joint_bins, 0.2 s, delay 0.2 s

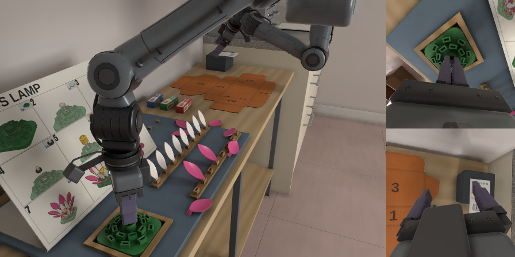R joints -5 3 -1 123 29 -80 -50, 494 -308 133, 60 -11 -79, 27 -90 33, 94. L joints 72 101 -109 77 -55 11 -61, 195 741 61, 1 0 -100, 76 -65 0, 8. Torso joints 435. Base. Camera -158 1121 512, 43 -78 -46, -88 -48 0

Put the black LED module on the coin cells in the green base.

128 128 128 128 128 128 128 255 127 128 127 130 130 128 129 0 128 128 128 128
